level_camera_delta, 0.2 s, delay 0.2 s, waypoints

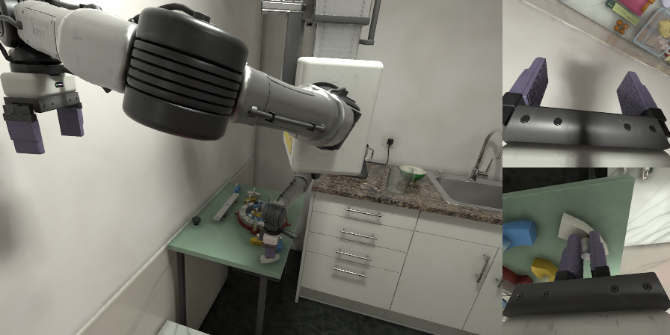R 117 712 919, 1 100 0, -25 0 -97, 13. L -327 145 466, 0 100 0, -3 0 -100, 94. Base. Camera 1572, 2 36 93, 100 -6 0

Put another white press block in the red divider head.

R500460520500500501487 L501499500 B499500500
